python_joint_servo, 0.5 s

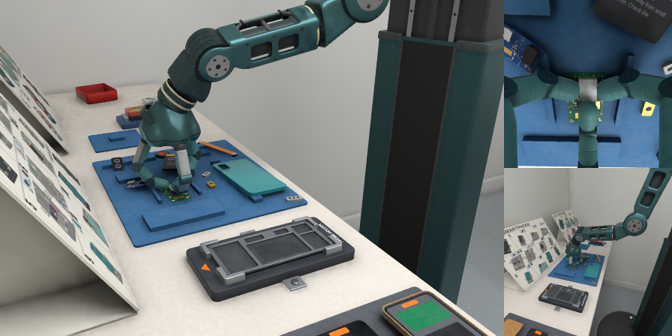R joints 20 5 73 -20 -42 -148, 429 -154 6, 0 0 -100, -75 66 0, 15, tips 0 -18 137, 16 9 136, -10 6 134. Torso joints 845. Base. Camera 807 496 369, -59 -70 -40, -76 65 0
arm.servo_j([0.348, 0.094, 1.276, -0.358, -0.742, -2.578])
arm.gripper.move(0.015)
arm.move_thumb(0.000, -0.018, 0.137)
arm.move_index(0.016, 0.009, 0.136)
arm.move_middle(-0.010, 0.006, 0.134)
torso.move(0.845)
base.move(0.000, 0.000, 0.000)

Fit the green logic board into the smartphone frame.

arm.servo_j([0.247, 0.056, 1.451, -0.383, -0.904, -2.518])
arm.gripper.move(0.000)
arm.move_thumb(0.000, -0.016, 0.136)
arm.move_index(0.013, 0.007, 0.135)
arm.move_middle(-0.011, 0.007, 0.135)
base.move(0.000, 0.000, -0.001)
